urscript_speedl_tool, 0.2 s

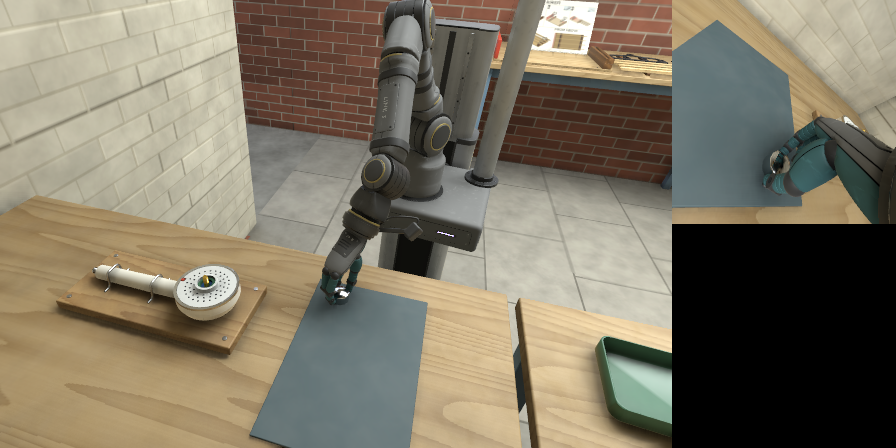R 24 501 483, 0 100 0, -72 -1 -70, 16, tips 13 19 105, 13 59 105, 5 36 62. Base. Camera 518, 2 59 81, 100 -3 0

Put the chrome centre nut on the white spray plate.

speedl(in_tool([0.000, 0.000, 0.000, 0.00, 0.00, 0.00]), a=5)
rq_move(254)
set_thumb([0.005, 0.032, -0.009])
set_index([0.005, -0.029, -0.009])
set_middle([0.000, 0.000, -0.011])
set_base([0.000, 0.000, 0.00])
